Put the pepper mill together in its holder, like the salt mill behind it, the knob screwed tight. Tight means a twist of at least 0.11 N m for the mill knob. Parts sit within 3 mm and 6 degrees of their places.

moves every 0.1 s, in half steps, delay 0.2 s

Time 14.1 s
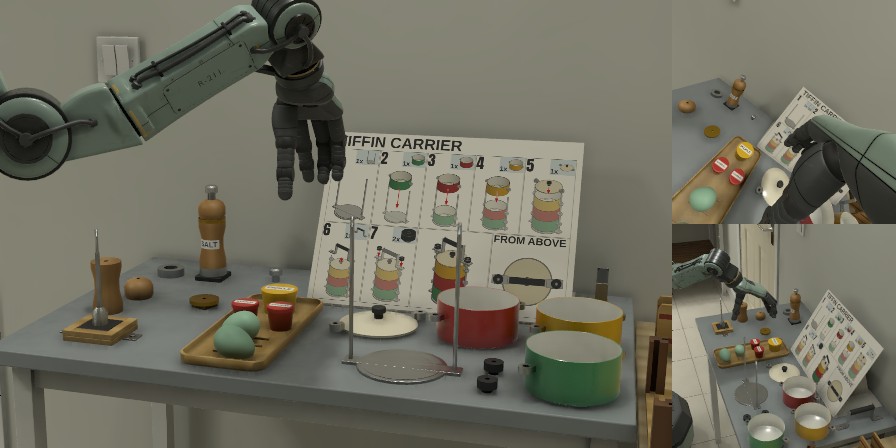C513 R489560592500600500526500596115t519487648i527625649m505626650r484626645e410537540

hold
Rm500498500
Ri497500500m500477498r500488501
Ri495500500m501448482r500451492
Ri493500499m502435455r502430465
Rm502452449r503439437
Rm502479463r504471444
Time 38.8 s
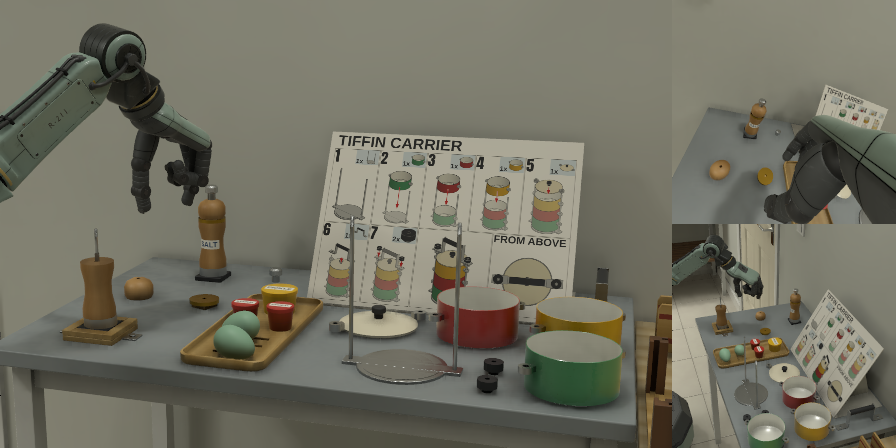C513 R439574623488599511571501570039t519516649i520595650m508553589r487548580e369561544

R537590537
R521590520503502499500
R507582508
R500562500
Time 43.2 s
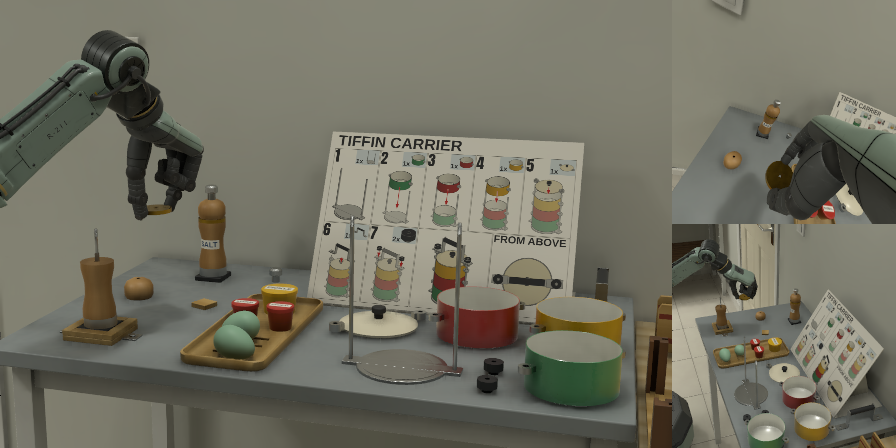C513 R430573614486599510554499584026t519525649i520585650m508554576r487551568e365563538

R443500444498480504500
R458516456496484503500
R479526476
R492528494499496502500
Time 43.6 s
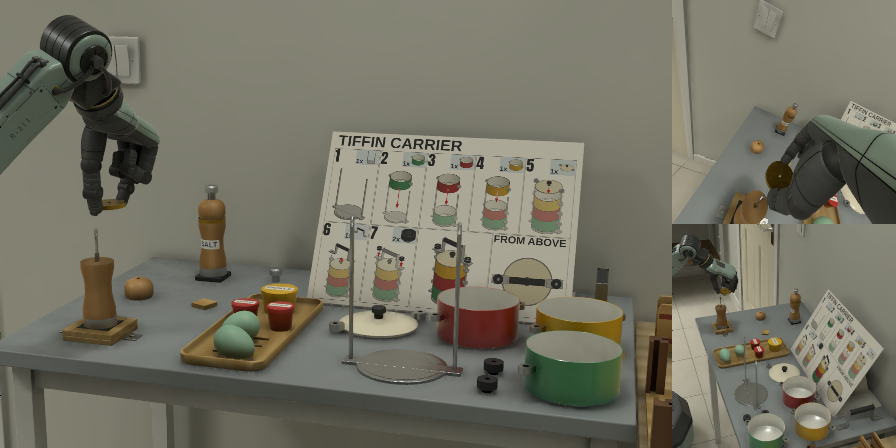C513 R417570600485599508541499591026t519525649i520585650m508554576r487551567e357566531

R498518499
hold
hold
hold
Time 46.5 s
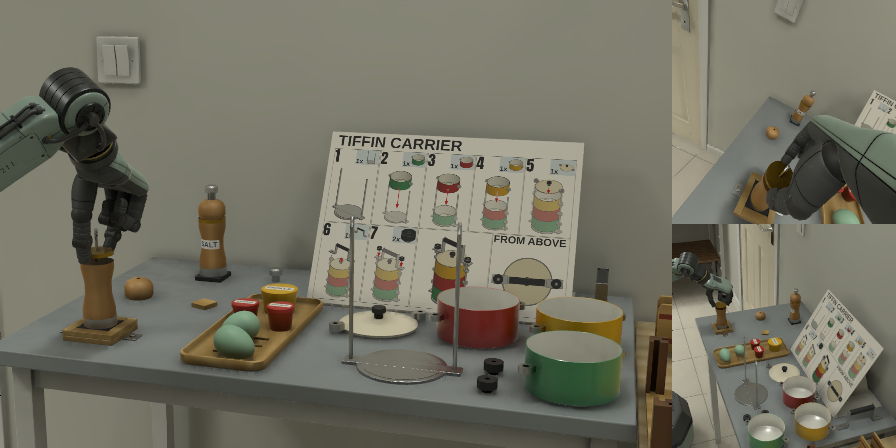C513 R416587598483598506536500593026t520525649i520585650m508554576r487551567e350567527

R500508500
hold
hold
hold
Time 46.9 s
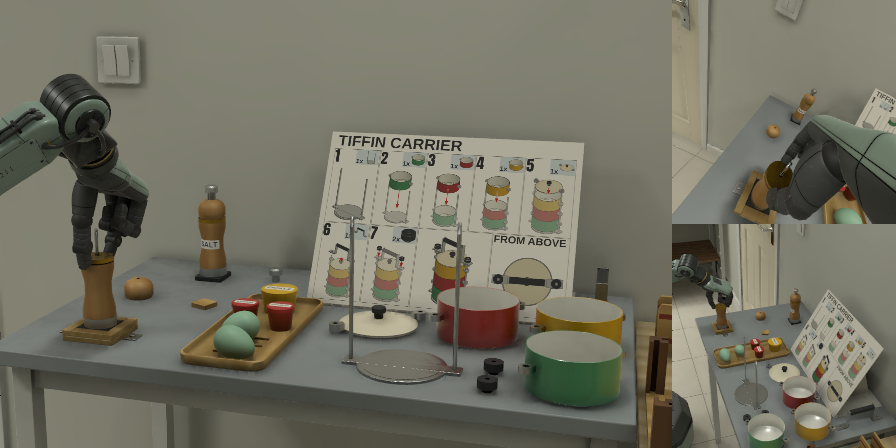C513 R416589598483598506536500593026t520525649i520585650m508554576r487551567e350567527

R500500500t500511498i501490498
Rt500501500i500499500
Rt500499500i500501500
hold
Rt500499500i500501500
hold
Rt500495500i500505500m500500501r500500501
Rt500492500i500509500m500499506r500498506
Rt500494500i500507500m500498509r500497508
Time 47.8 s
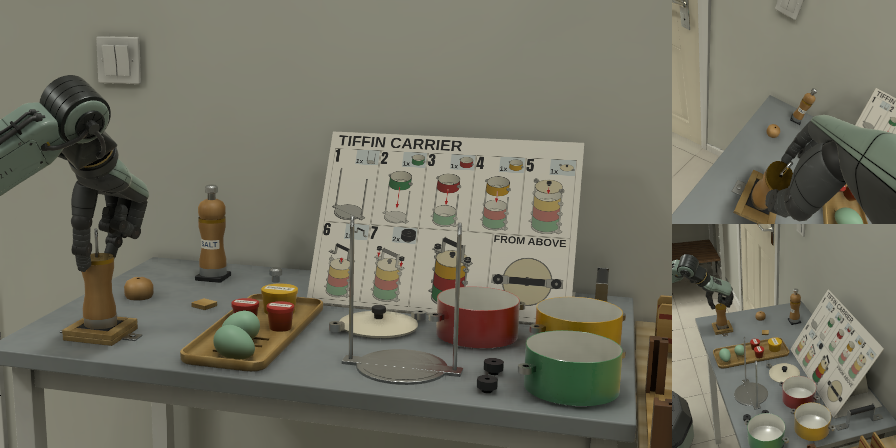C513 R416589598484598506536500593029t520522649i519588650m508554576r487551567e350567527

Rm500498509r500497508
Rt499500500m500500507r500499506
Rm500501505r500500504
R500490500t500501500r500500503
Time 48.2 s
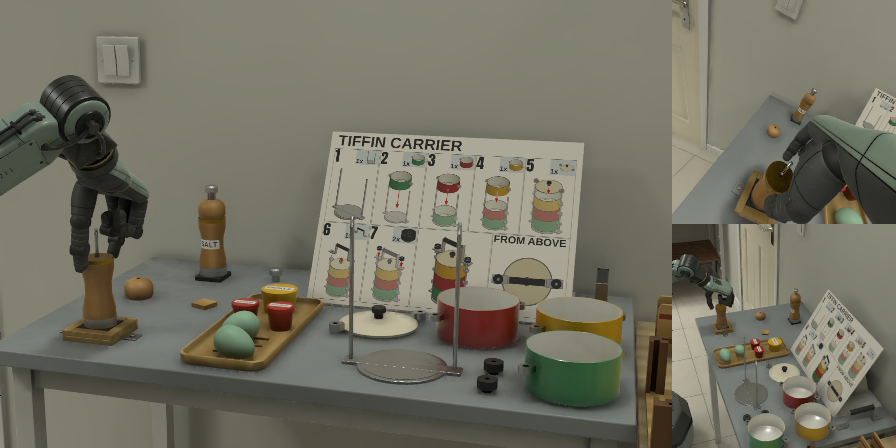C513 R416589598484598506536500593039t520516649i519595650m508552585r487548576e350567527

R500470500r500500502
R500446504
R502426510501502498500m500500501
R501422528499506497500
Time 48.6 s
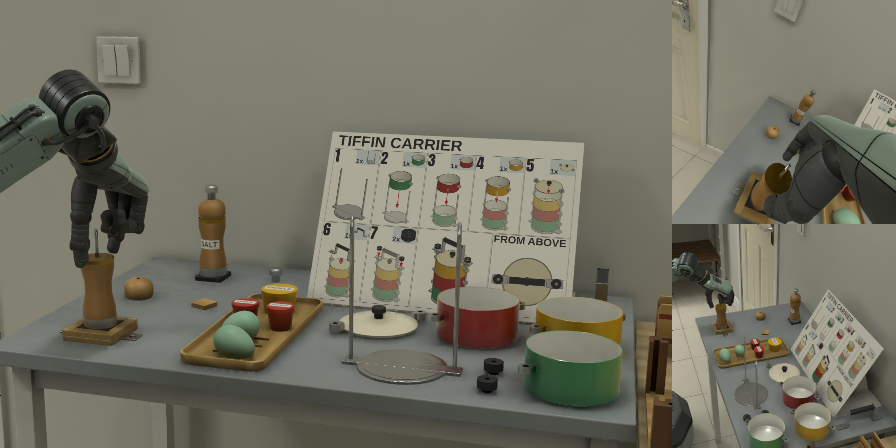C513 R416584598484598506536500593039t520516649i519595650m508553589r487548579e352567528

R504434554497512496500
R506466575496518494500
R505506586495522493500
R505536586496522491500
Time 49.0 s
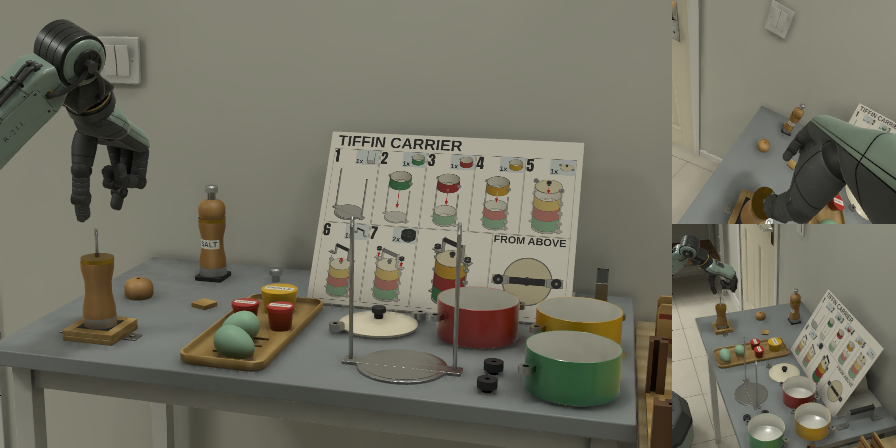C513 R416570605486599506541500591039t520516649i519595650m508553590r487548580e359565534

R505552581497520492500
R507560578497520492500
R508566576497520492500
R507570573497518492500
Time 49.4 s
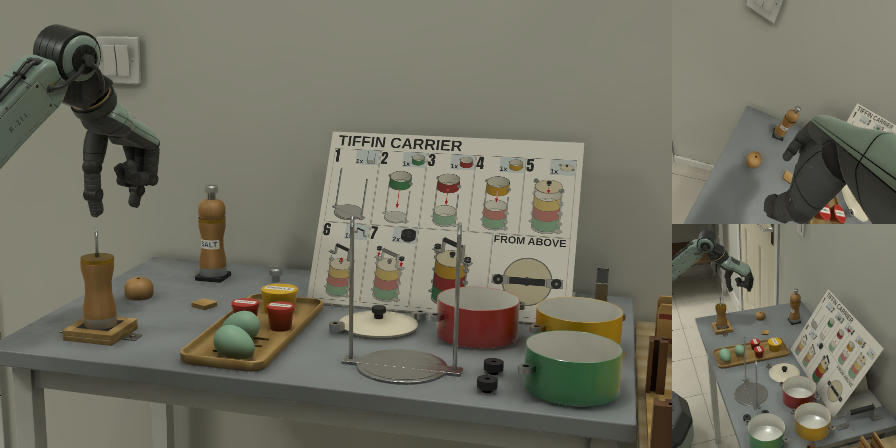C513 R418576623492600504555501583039t520516649i519595650m508553590r487548580e359564541

R505572570497518492500
R504570558496516494500
R503566542498512495500
R502556526
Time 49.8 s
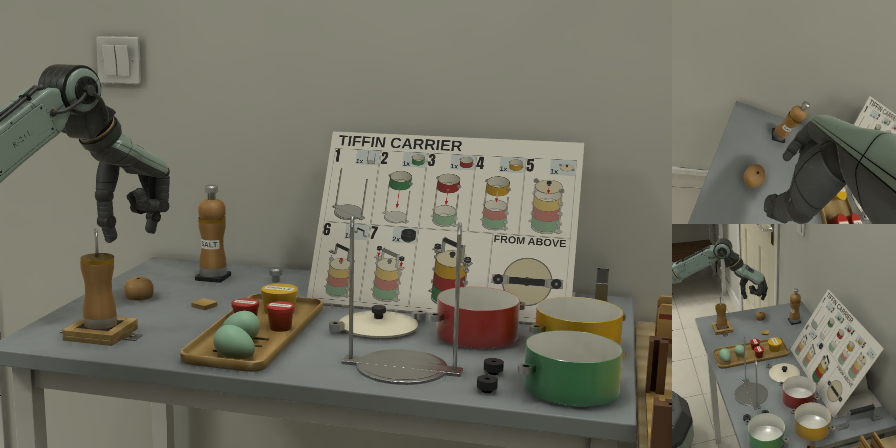C513 R420592642498600501568501573039t520517649i519595650m508553590r487548580e358562549

R500542509501502498500
R501526498
R499512497
R500504500
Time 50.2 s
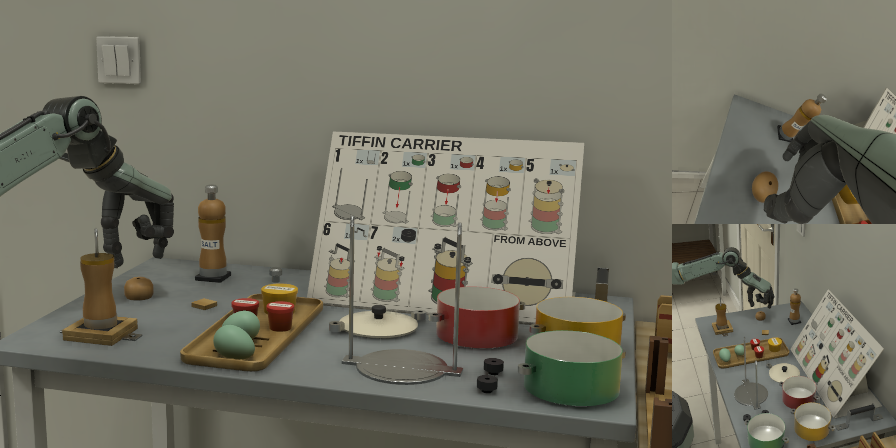C513 R420602647500600500571500570039t520517649i519595650m508553590r487548580e358562550

R500502500
hold
R501508498
R500520500
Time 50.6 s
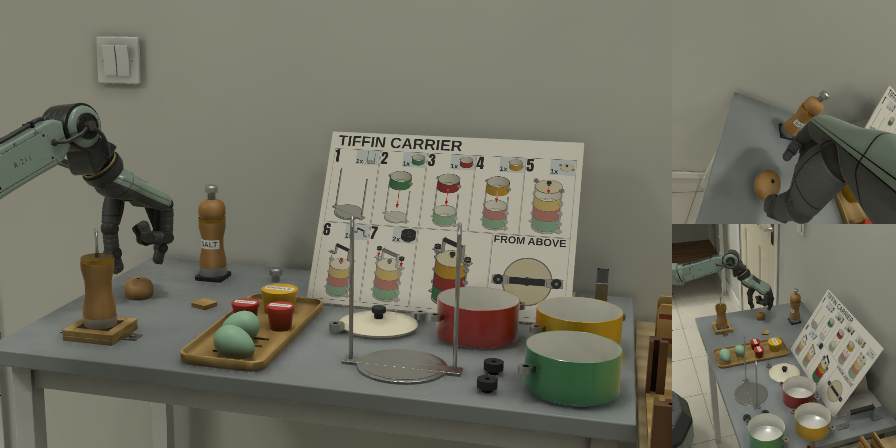C513 R420603646500600500571500570039t520517649i519595650m508553590r487548580e358562550

R500534500
R500542500
R500540500
R500530500
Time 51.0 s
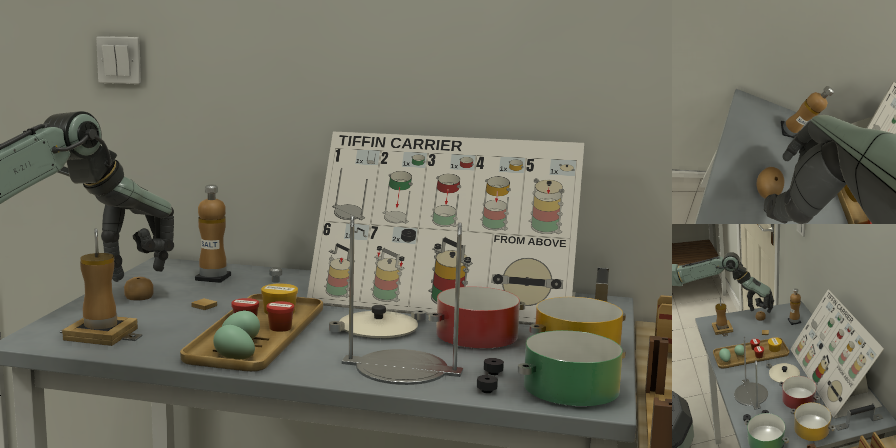C513 R421608646500600500571500570039t520517649i519595650m508553590r487548580e357562549

R500518500
hold
hold
hold
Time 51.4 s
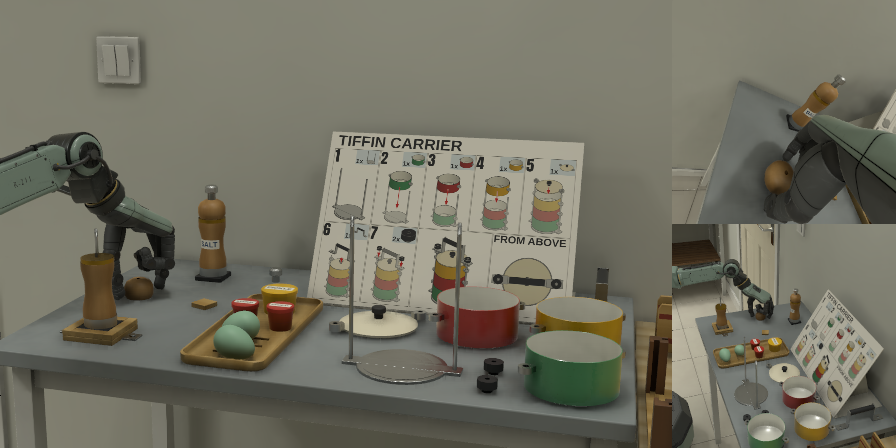C513 R421615646500600500571500570039t520517649i519595650m508553590r487548580e357563549

Rt500503500i500496500
Rt500505500i500495500
Ri500495500
Rt500504500i500495500
Rt500504500i500495500
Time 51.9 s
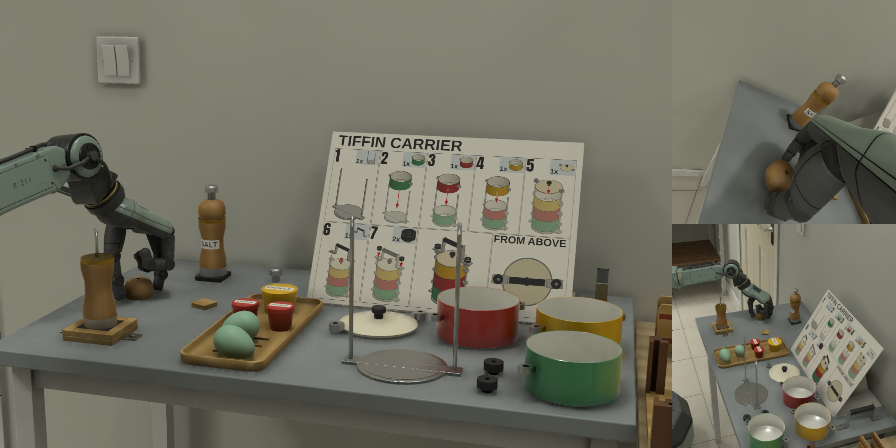C513 R421615646500600500571500570034t520520649i519592650m508553590r487548580e357563549

Rt500504500i500495500
Rt500504500i501495500
Rt500500499i500499500
Rt500507499i501492499m500500498r500500499
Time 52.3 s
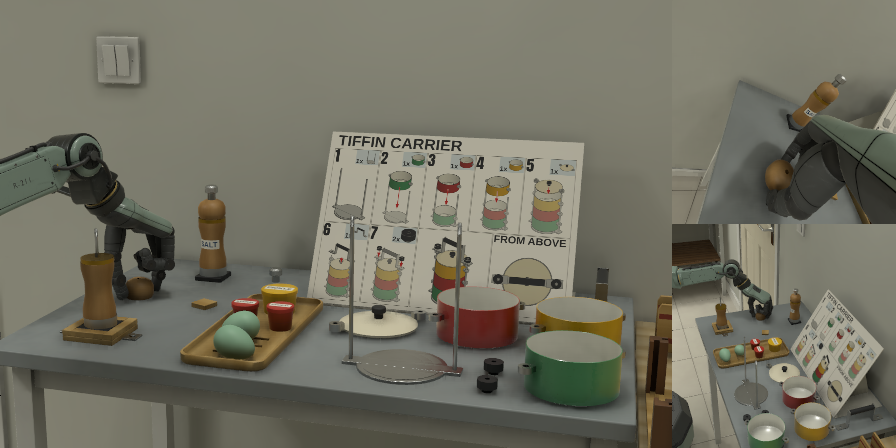C513 R421615646500600500571500570027t520523649i520587650m508553590r487548580e357563549

Rt501515497i502486497m500499496r500500496
Rt501520496i502481495
Rm500500496r500500496
R498488499t502520496i503481495m500500496r500500497
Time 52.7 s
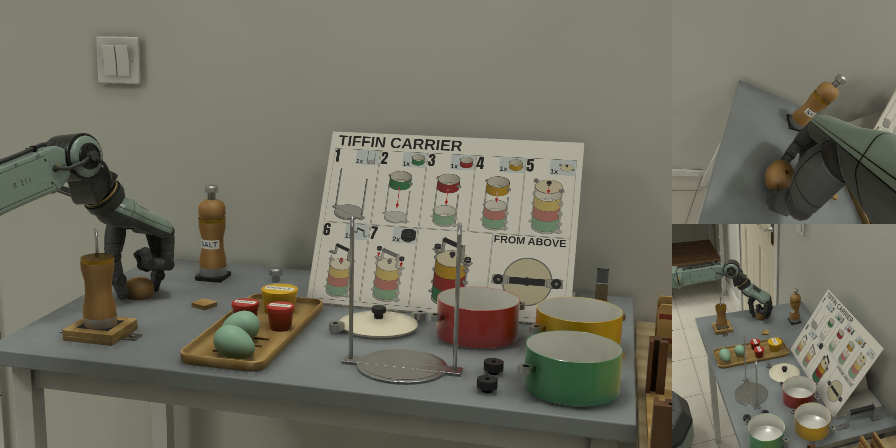C513 R421615646500600500571500570025t520525648i520585650m508552587r487548577e357563549

R499468497m500500496r500500497
R497444487m500500496r500500497
R498420474m500500496r500501497
R496412460
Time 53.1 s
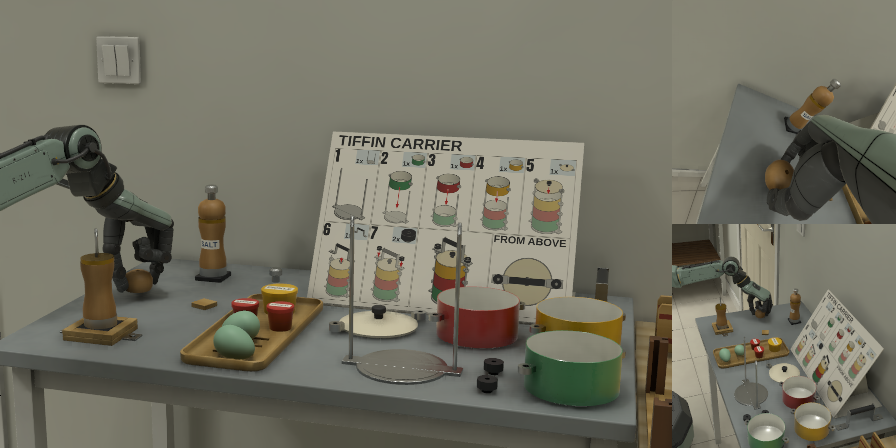C513 R420610646500600500571500570025t519525648i520584650m508552582r487548573e357563549

R494414445i502482496m500500497r500501497
R494420434
R493426427m500501498r500501498
R494432420
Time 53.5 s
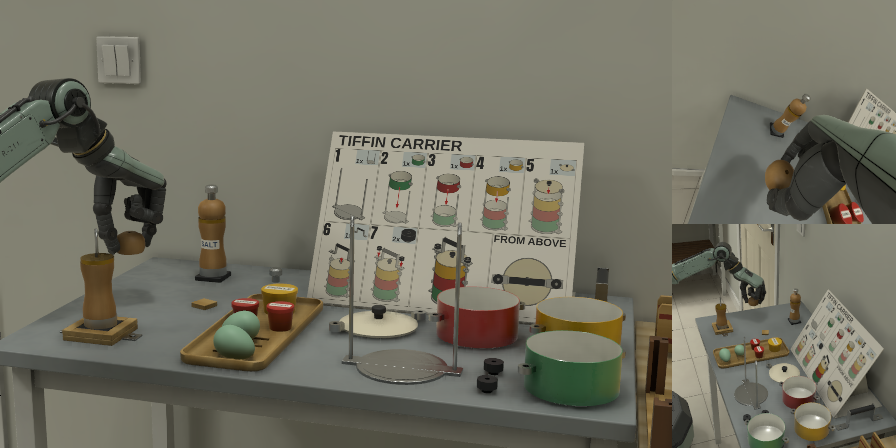C513 R419589634501600501571499570025t519525648i520584650m509552578r487550569e355564543

R492438415m500502498r500502499
R491442412
R490446410
R492460415
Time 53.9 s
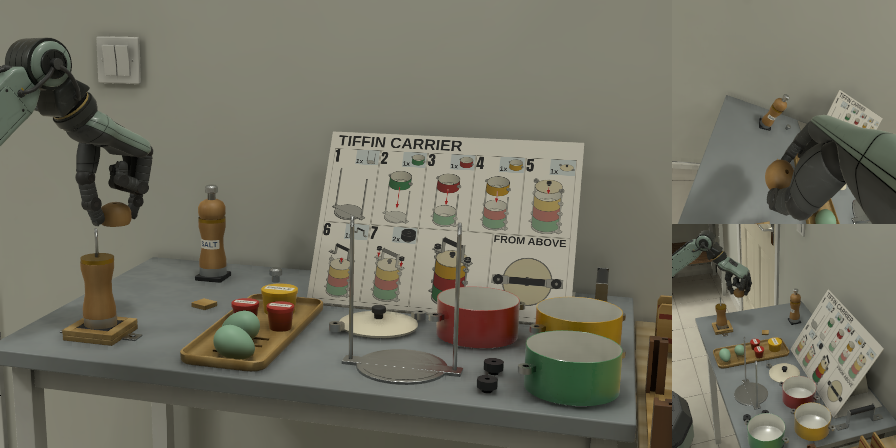C513 R417575616501600501571499570025t520525648i520585650m508554576r487551568e352566536

R493480422
R495502444
R498520474
R499524493
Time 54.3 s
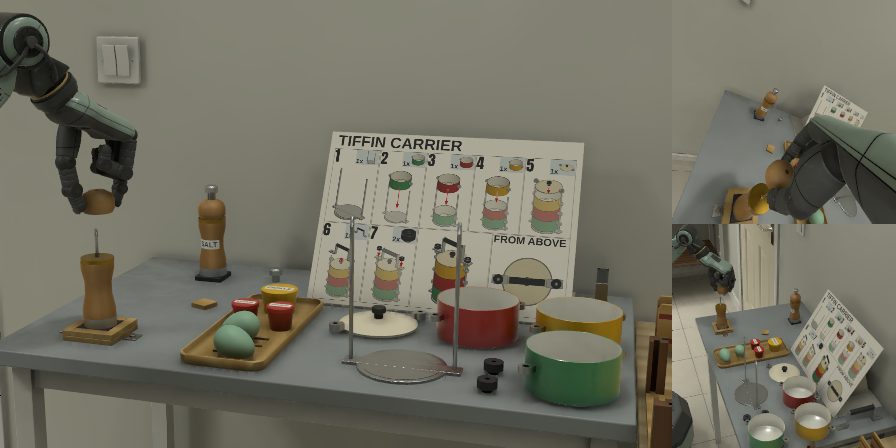C513 R416569600501600501571499570025t520525648i520585650m508555575r487552568e350567531

hold
hold
R500500500
hold
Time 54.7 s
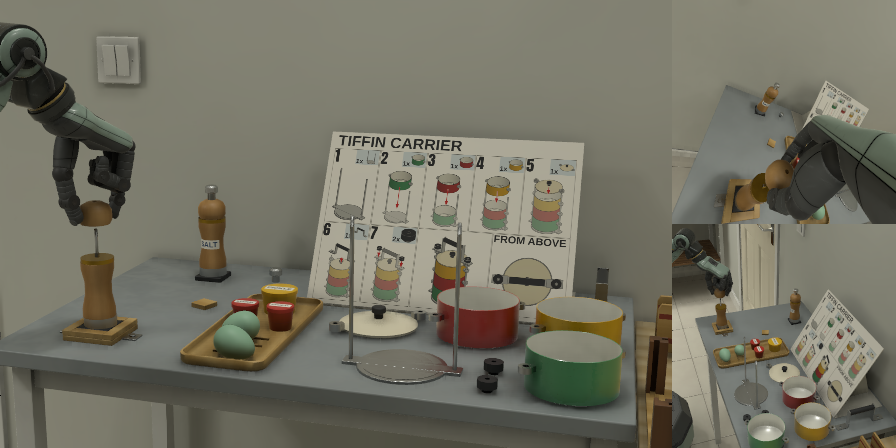C513 R415573598500600500571500570025t520525648i520585650m508555575r487552568e347567527

R500504500
R500508500
R500512500
R500512500
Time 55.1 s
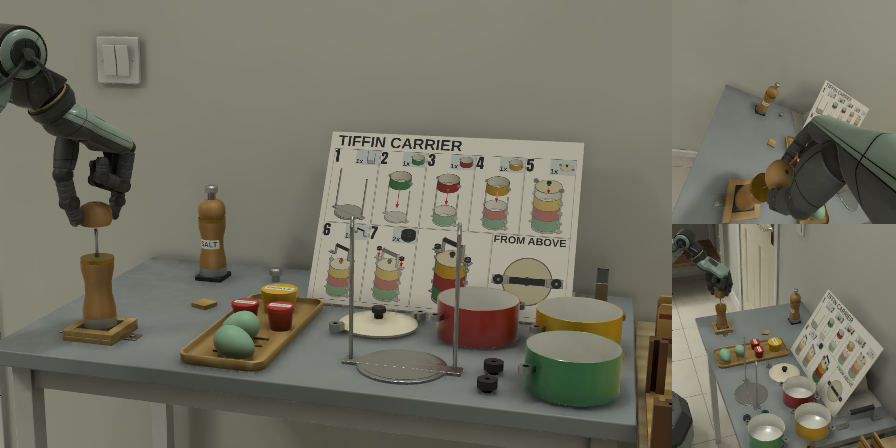C513 R415573598500600500571500570025t520525648i520585650m508555575r487552568e346567527

R500516500
R500526500
R500532500
R499534497
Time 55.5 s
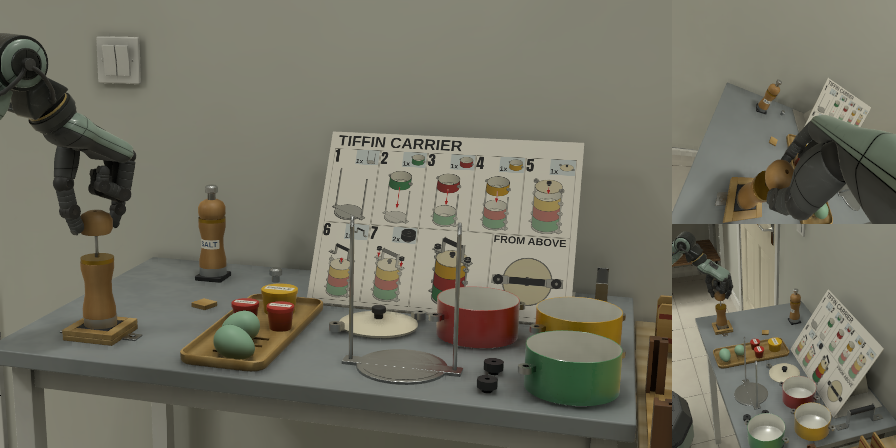C513 R415578598500600500571500570025t520525648i520585650m508555575r487552568e344568525

R500528500
R500522500
R500514500
R500506500
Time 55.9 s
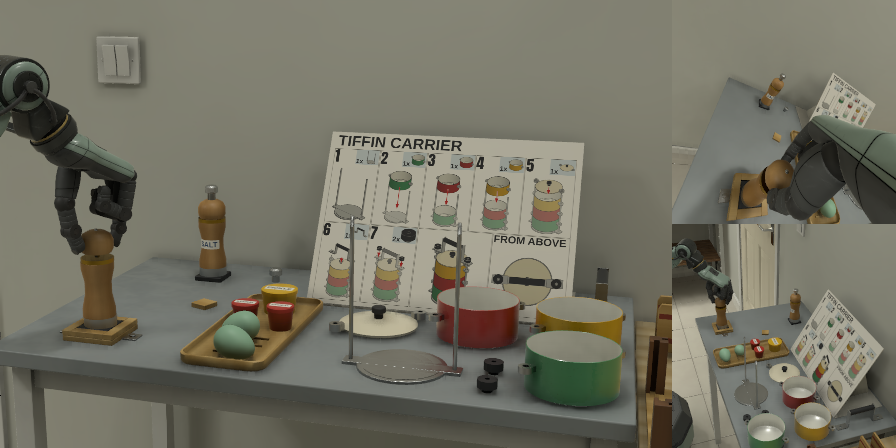C513 R415584598500600500571500570025t520525648i520585650m508555575r487552568e342568523

hold
Rt503520496
hold
Rt501510498i501490498
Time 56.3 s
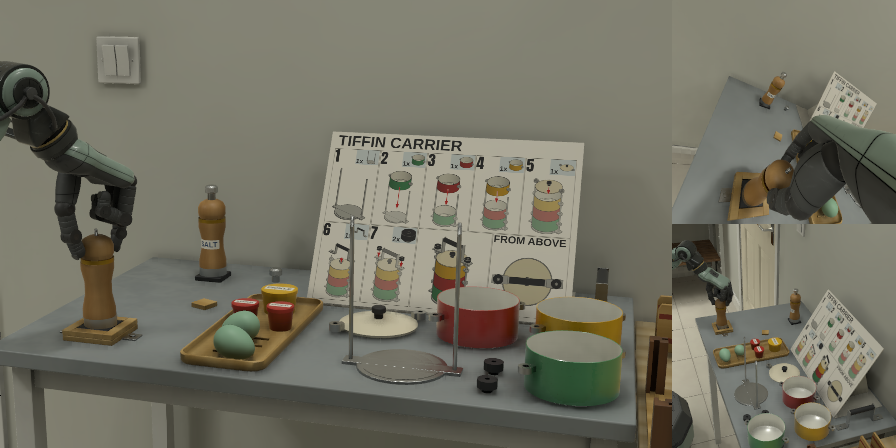C513 R415585598500600500571500570025t520525648i520585650m508555575r487552568e341568522

Rt499500500i500499500
Rt499499500i500501500
hold
Rt500499500i500501500
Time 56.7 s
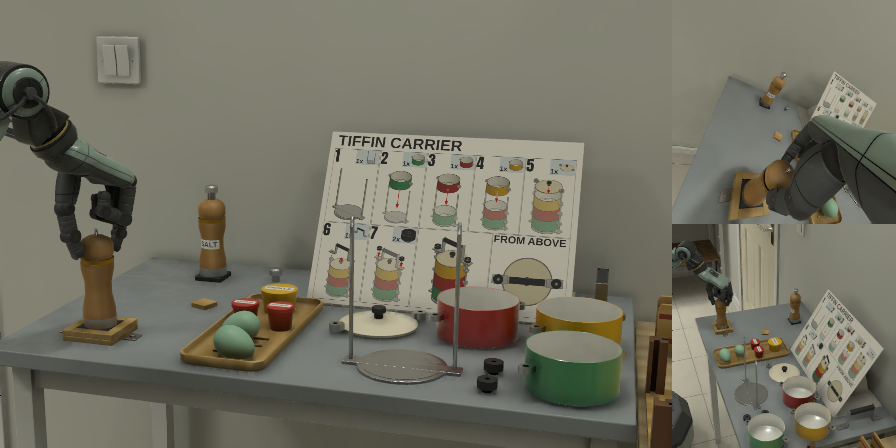C513 R415585598500600500571500570027t520524649i520586650m508555575r487552568e341568522

Ri500501500
Rt500495500i500505500m500500501r500500501
Rt500492500i500509500m500499506r500498505
Rt500494500m500497509r500499506
Rt500498500i500504500m500498509r500499506
Rm499500507r500499506
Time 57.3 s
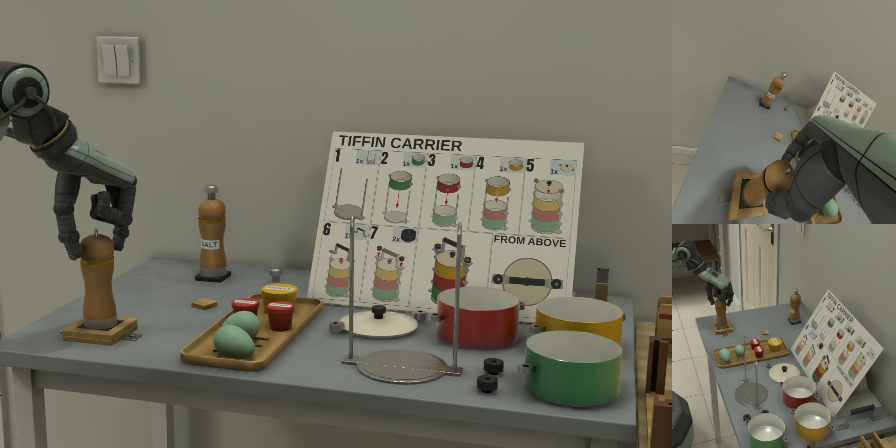C513 R415585598500600500571500570035t520519649i520591650m508554577r487551569e341568522

Rm499501505r500498505
R500490500r500499504
R500468500m500500502
R504444505r500500501
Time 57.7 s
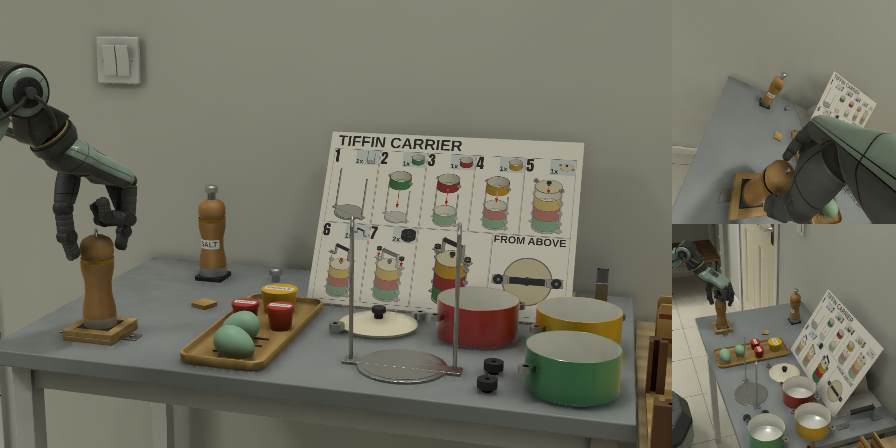C513 R415585598500600500571500570038t520517649i520595650m508553588r487549578e341568523

R514424516
R531432536
R550462560
R563490575
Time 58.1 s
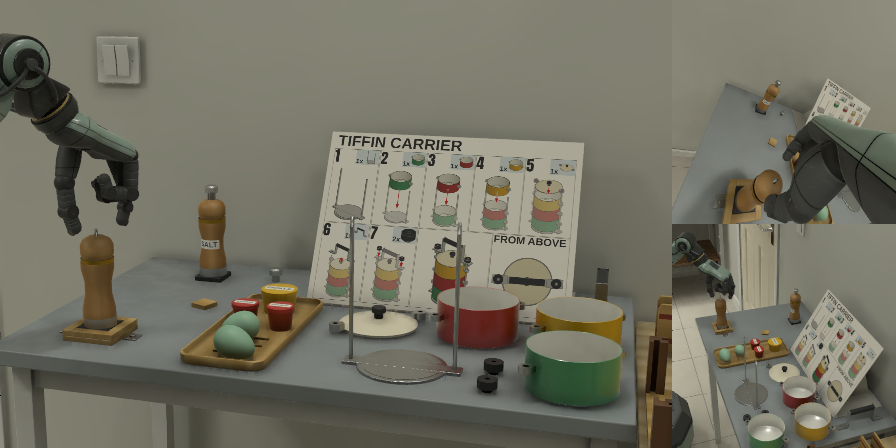C513 R418571601501600501571499570038t520517649i520595650m508553589r487549579e351567532

R567504579
R567510579
R568514578
R568514578
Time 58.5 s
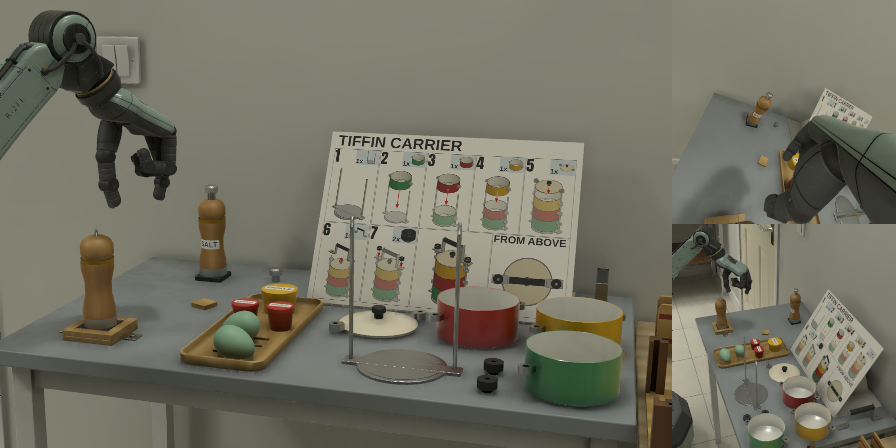C513 R431569617499600499571501570038t520517649i520595650m508553589r487549579e365562546

R567514579
R567514579
R567514579
R564514576
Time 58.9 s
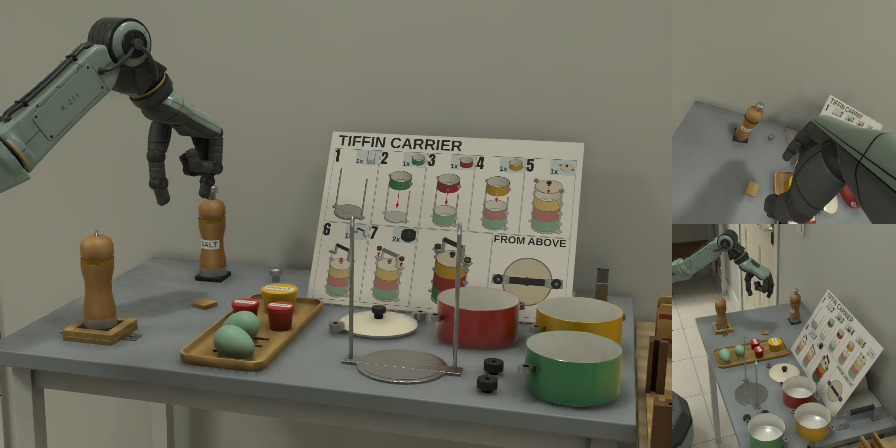C513 R446572635499600499571501570038t520517649i520595650m508553589r487549579e377554558

R564514573
R560512571
R555512564
R550512560
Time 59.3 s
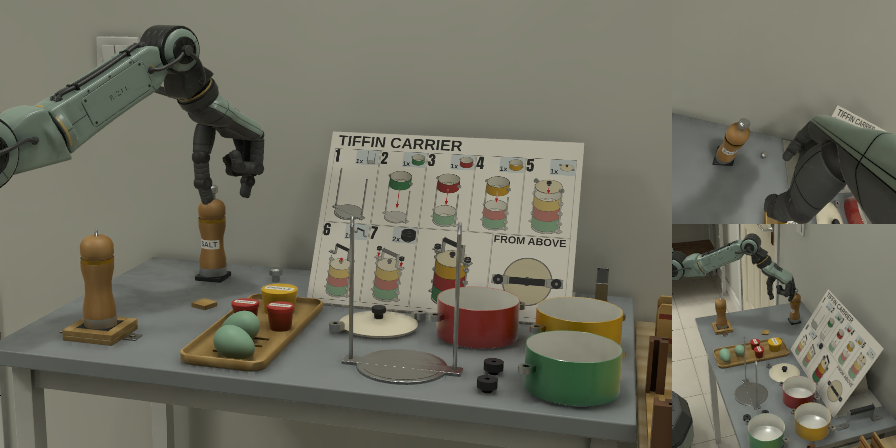C513 R459575650499600499571502570038t520517649i520595650m508553589r487549579e385545567

R545514552
R539518547
R534522540
R523526525
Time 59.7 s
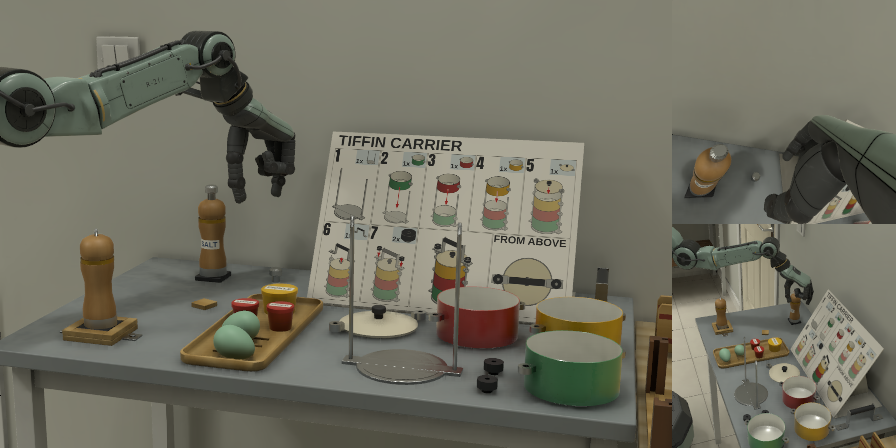C513 R472578664499600499571501571038t520517649i520595650m508553589r487549579e396529579

R510526512
R503518504
hold
R501502498
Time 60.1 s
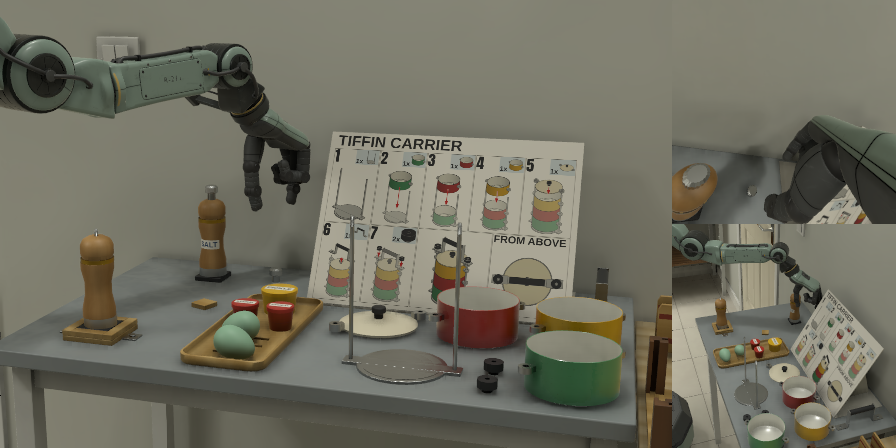C513 R476583669499600499571501570038t520517649i520595650m508553589r487549579e398523582

hold
hold
hold
R498504499
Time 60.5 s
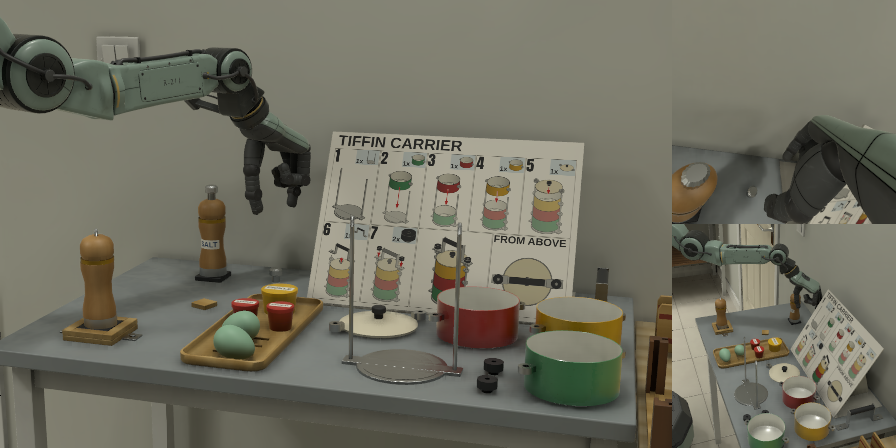C513 R476583669500600500571500570038t520517649i520595650m508553589r487549579e398523582

R498516499e500518500
R500534500e500534500
R500546500e500542500
R502550501e500540500
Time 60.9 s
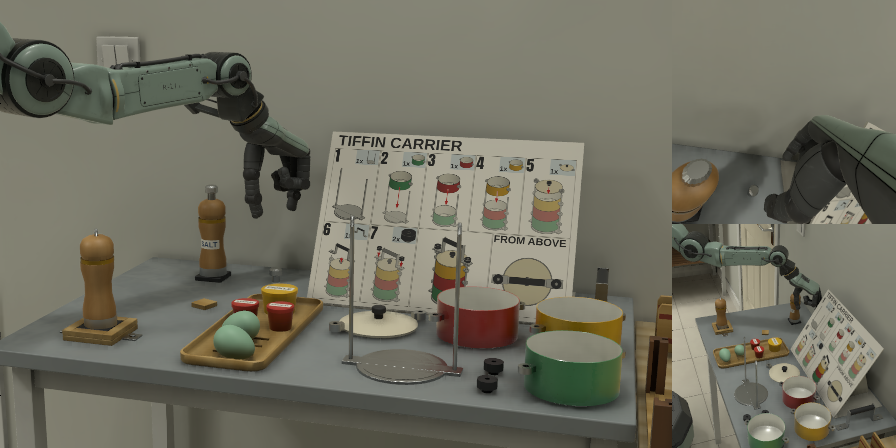C513 R476586669500600500571500570038t520517649i520595650m508553589r487549579e398525582

R500546500e500540500
R500538500e500540500
R500536500e500540500
R500532500e500542500
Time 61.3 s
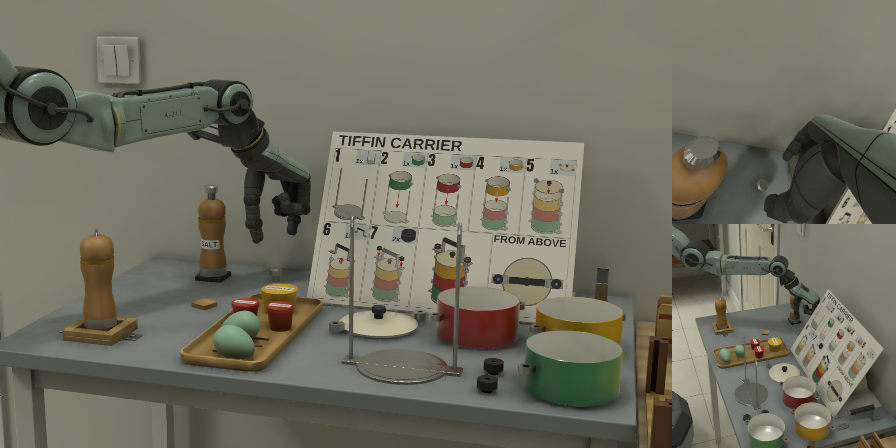C513 R476598669500600500571500570038t520517649i520595650m508553589r487549579e398536582

R500518500e498532499
hold
hold
hold
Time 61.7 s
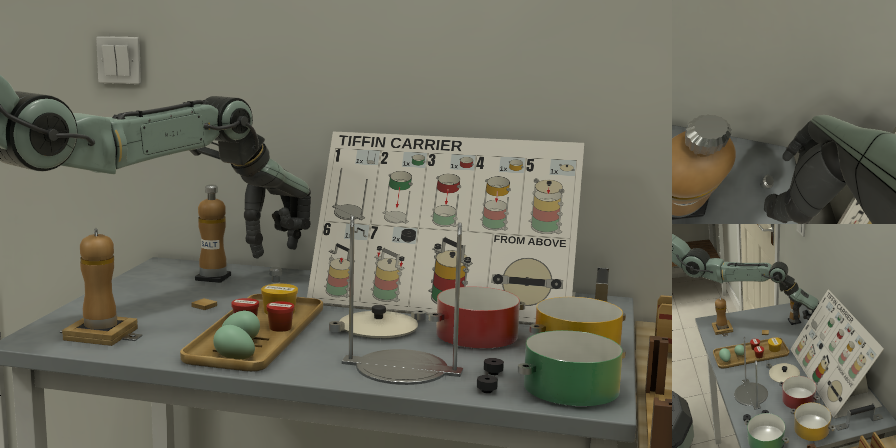C513 R476602669500600500571500570038t520517649i520595650m508553589r487549579e398542582

hold
R501516503i500499500
R500530504t500504500i500496500
R500538504t500508500i500492500
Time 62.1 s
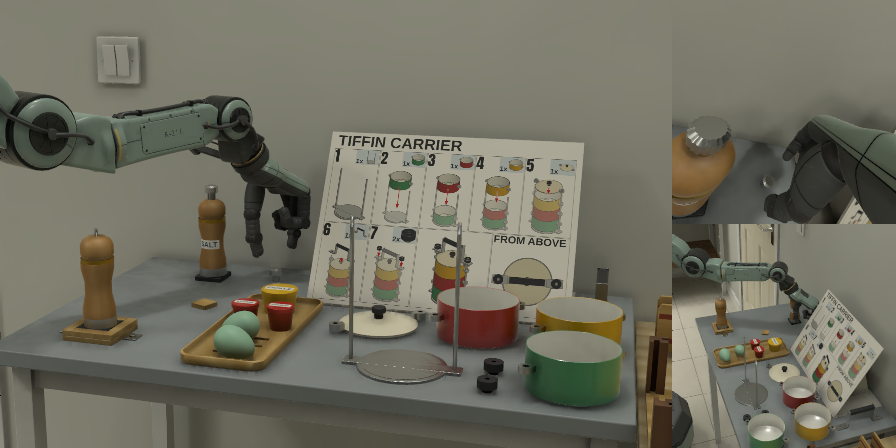C513 R476603669500600500571500570038t520517649i520595650m508553589r487549579e398542582

R501540503t500511500i500490500
R502534501t500502500i500497500
R500524500t500508499i501491499m500500498r500500498
R500512500t500499500i500497500m500500501r500500501
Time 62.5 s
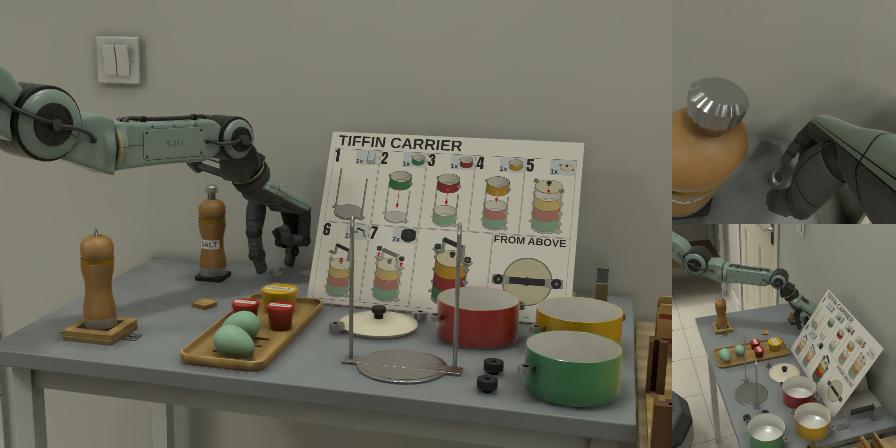C513 R476611670500600500571500570026t520525649i520587650m508553589r487549579e399539584

Rt500503500m500500501r500500501
Rt500505499i500494499m500500501r499500500
Rt500501500i499500500r499500500
Ri500499500r500499500
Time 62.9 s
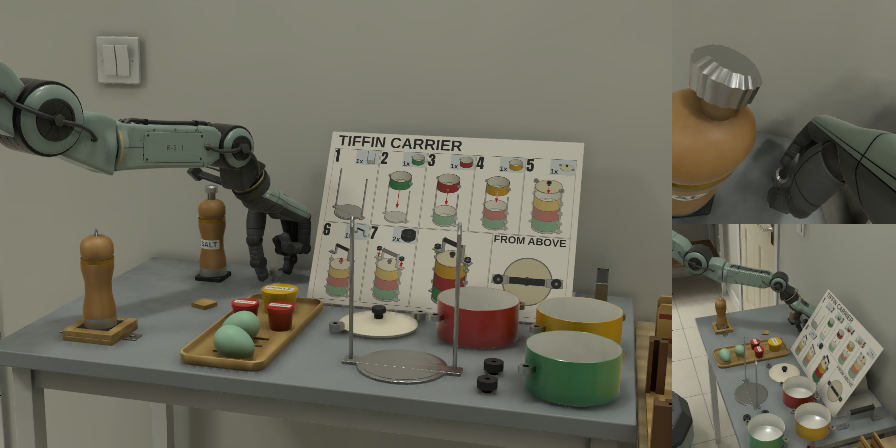C513 R476613670500600500571500570021t520528648i520583650m508552589r487549580e400538584

Rt499502501i500498501r501500501
Rt500504500i501495500
Rt500505500i501495500m500500501
Rt500505500i500494500
Rt500504500i500495500
